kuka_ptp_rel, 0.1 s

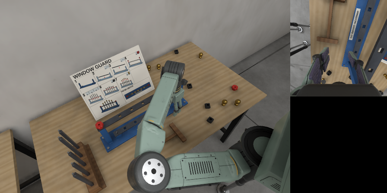R joints -55 110 75 126 66 90 27, 583 -77 174, 0 0 -100, 98 -18 0, 56. Torso joints 596. Base. Camera 350 318 874, 43 -42 -80, -78 -62 -9

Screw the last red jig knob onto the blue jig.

PTP_REL {A1 3.46, A2 -0.23, A3 0.27, A4 0.84, A5 0.53, A6 -0.40, A7 -6.31}
